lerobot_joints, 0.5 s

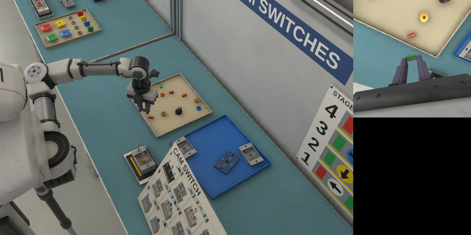R joints -94 99 79 117 -103 -96 107, 588 237 101, 0 0 -100, 75 -66 0, 21. Torso joints 638. Base. Camera 402 -658 1153, 22 60 -77, 94 -34 0
{"j1.pos": -94.1, "j2.pos": 99.0, "j3.pos": 79.0, "j4.pos": 117.3, "j5.pos": -103.1, "j6.pos": -95.5, "j7.pos": 106.7, "grip.pos": 19, "t1.pos": 638.2, "forward.pos": 0.0, "left.pos": 0.0, "turn_left.pos": 0.0}

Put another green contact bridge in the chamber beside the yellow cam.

{"j1.pos": -93.1, "j2.pos": 108.4, "j3.pos": 72.0, "j4.pos": 131.5, "j5.pos": -115.7, "j6.pos": -90.6, "j7.pos": 56.7, "grip.pos": 16, "t1.pos": 638.0, "forward.pos": 0.0, "left.pos": 0.0, "turn_left.pos": 0.0}
